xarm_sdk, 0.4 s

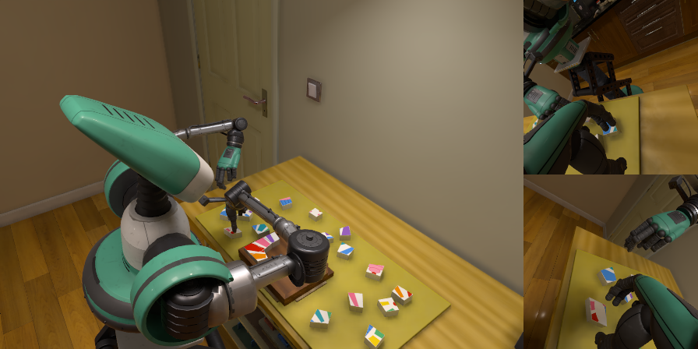R 301 252 86, 0 -1 -100, 28 96 -1, 50, tips 15 14 124, 24 80 126, 6 79 125, -10 40 66, -21 39 60. L 357 455 116, 1 -1 -100, 76 65 0, 50, tips 15 -14 124, 24 -79 126, 6 -80 125, -10 -40 66, -21 -39 59. Base. Camera -35 -703 947, 35 76 -55, 90 -43 -2
right.set_servo_cartesian([300.9, 252.2, 86.3, -179.4, 0.3, 163.9])
right.set_gripper_position(442)
right.move_thumb(14.9, 14.4, 124.5)
right.move_index(24.1, 79.7, 125.6)
right.move_middle(6.2, 78.9, 125.2)
right.move_ring(-9.6, 40.0, 66.1)
right.move_little(-21.1, 39.1, 59.6)
left.set_servo_cartesian([357.0, 454.9, 115.8, 180.0, 1.0, 130.8])
left.set_gripper_position(446)
left.move_thumb(15.3, -14.2, 124.5)
left.move_index(23.6, -79.5, 125.7)
left.move_middle(6.3, -79.8, 125.4)
left.move_ring(-9.7, -40.2, 65.9)
left.move_little(-21.4, -39.1, 59.3)
base.move(0.0, 0.0, 0.0)

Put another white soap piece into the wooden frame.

right.set_servo_cartesian([304.7, 268.5, 78.2, -179.8, 0.1, 172.3])
right.set_gripper_position(443)
right.move_thumb(14.8, 14.5, 124.5)
right.move_index(24.1, 80.0, 125.6)
right.move_middle(6.2, 78.7, 125.2)
right.move_little(-21.3, 39.5, 59.3)
left.set_servo_cartesian([355.9, 458.1, 116.3, 179.8, 0.5, 129.9])
left.set_gripper_position(449)
left.move_thumb(15.4, -14.8, 124.5)
left.move_index(23.6, -79.8, 125.7)
left.move_middle(6.3, -79.2, 125.4)
left.move_ring(-9.7, -40.1, 65.5)
left.move_little(-20.7, -39.2, 58.8)
base.move(0.1, 0.1, 0.0)
